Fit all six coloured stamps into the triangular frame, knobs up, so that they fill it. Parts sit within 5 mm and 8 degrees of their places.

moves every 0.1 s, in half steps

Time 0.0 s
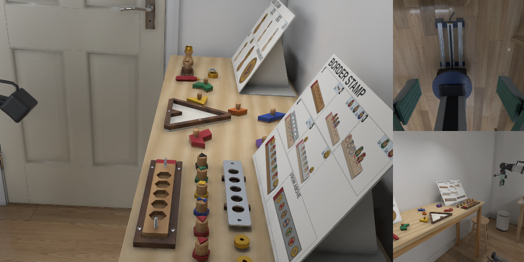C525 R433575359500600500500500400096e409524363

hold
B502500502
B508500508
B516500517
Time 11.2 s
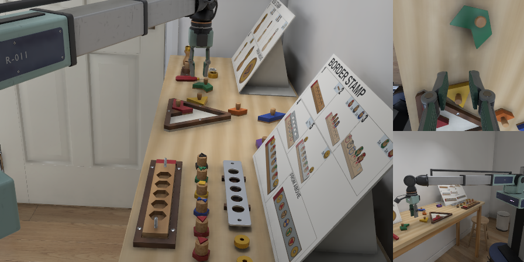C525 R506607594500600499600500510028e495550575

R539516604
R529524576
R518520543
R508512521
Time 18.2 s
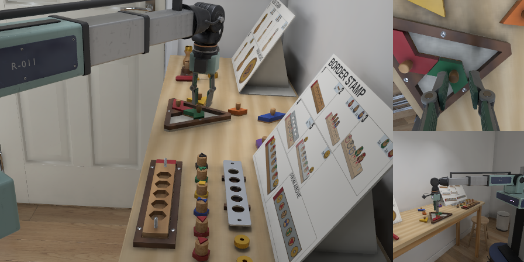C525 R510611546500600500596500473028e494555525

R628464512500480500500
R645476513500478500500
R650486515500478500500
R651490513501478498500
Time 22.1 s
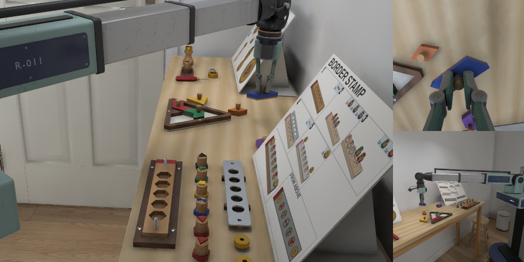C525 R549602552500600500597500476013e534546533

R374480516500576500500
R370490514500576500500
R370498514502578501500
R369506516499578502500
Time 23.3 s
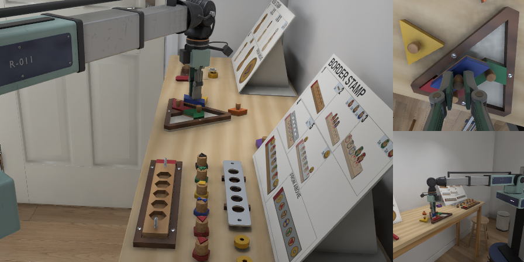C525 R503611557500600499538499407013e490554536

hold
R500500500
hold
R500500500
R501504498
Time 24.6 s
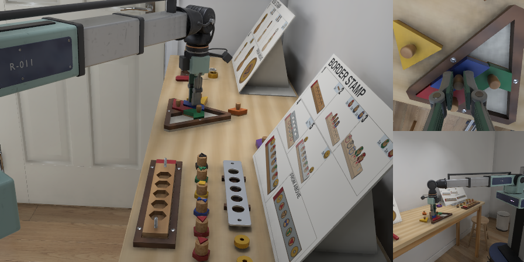C525 R503616557500600500537500407013e490558536

R500510500
R500508500
hold
hold
R500502500500500500514
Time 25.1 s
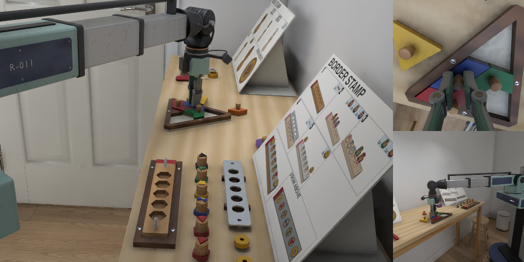C525 R503617557500600500537500407013e490559535

hold
hold
hold
hold
hold
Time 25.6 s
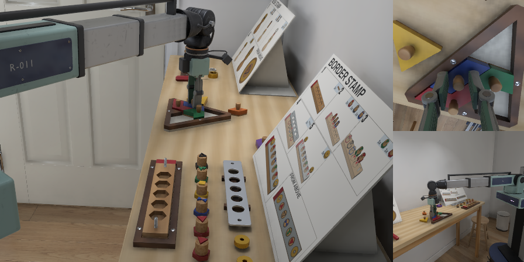C525 R503617557500600500537500407027e490560535

R501474504
R504452516
R512438556
R521448596
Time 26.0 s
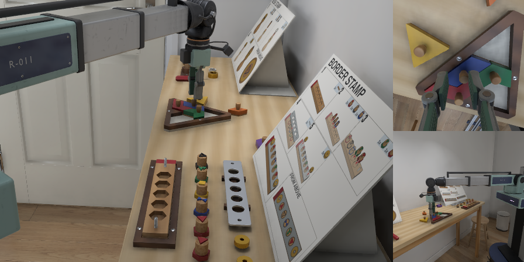C525 R504612559500600501537500407027e490555538

R523478608
R518504589
R511514552
hold
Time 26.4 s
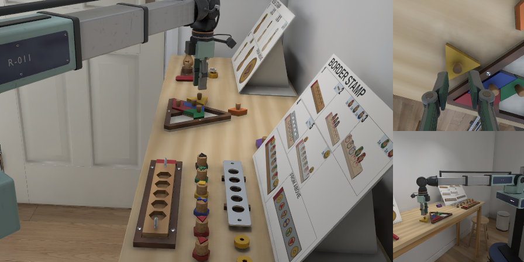C525 R507610575500600500537500407027e494553553

hold
hold
hold
R500518500
R500536500
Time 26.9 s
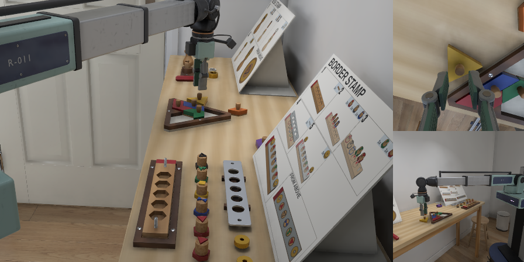C525 R507610575500600500537500407027e494554553

R502548501
R502548501
R500532500
hold
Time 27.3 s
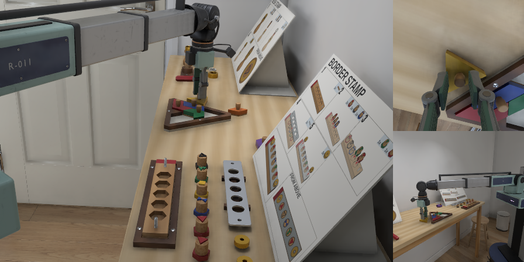C525 R507618575500600500537500407027e494560553

hold
hold
hold
R500500500500500500472
hold
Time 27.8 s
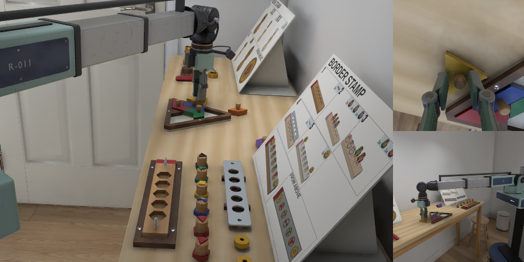C525 R507619575500600500537500407028e494561553

hold
hold
hold
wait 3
R500480500
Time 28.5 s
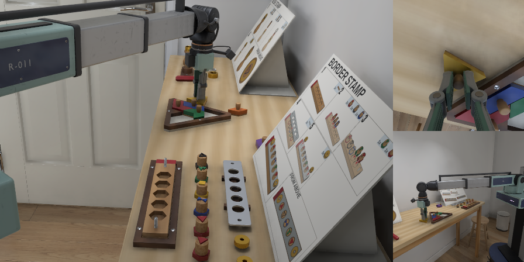C525 R507619575500600500537500407013e494561553

R501456496
R505426485500512500500
R509412469500526500500
R518422447500548500500
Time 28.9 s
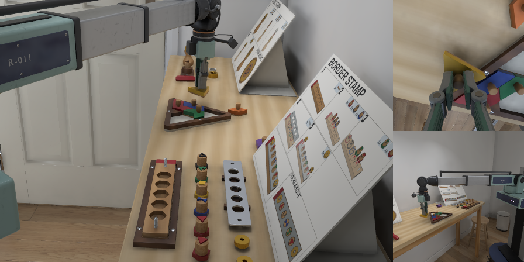C525 R508607572500600500530500405013e495552552

R525446426500566500500
R530472411500580500500
R529494404500586500500
R529514404498586499500
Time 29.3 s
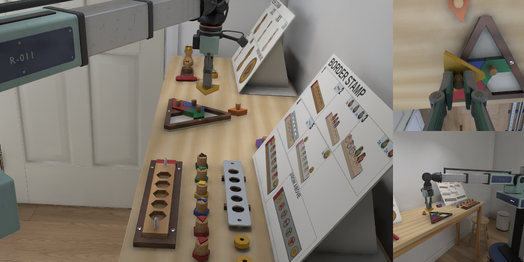C525 R512603560500600501493501400013e498547539

R528532410498580499500
R521548433498560499500
R512554460500536500500
R505542483500516500500
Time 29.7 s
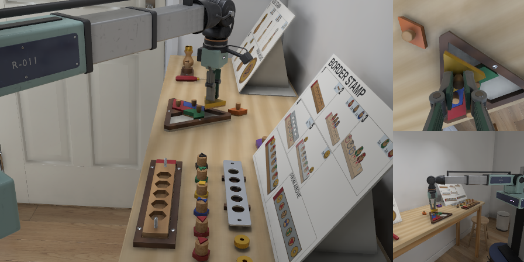C525 R516610548500600500456500410013e501552528

hold
R501508498500502500500
hold
R500500500
hold
R500502500
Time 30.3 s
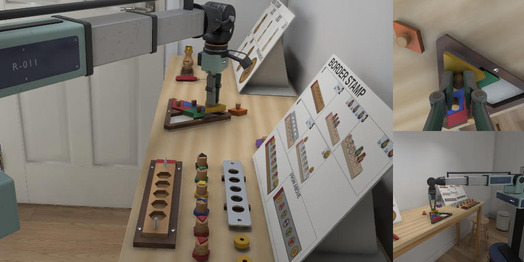C525 R516612548500600500455500411013e501555528

R501504498
R501508498
R501512498
R500514500
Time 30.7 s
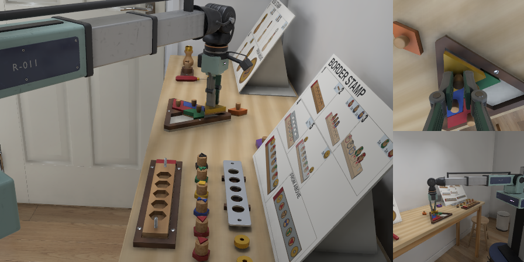C525 R516613547500600500455500411013e501556527

R500516500
R500514500
R500514500
R500514500
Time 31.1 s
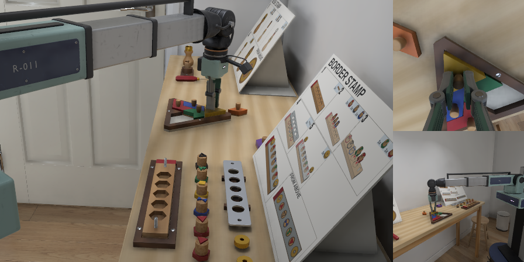C525 R516616547500600500455500411013e501558527

R500516500
R500512500
hold
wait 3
R500502500500500500515
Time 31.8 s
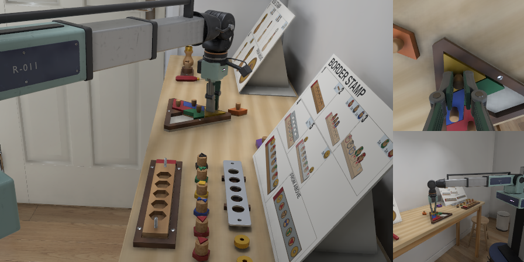C525 R516617547500600500455500411013e501559527

hold
hold
hold
hold
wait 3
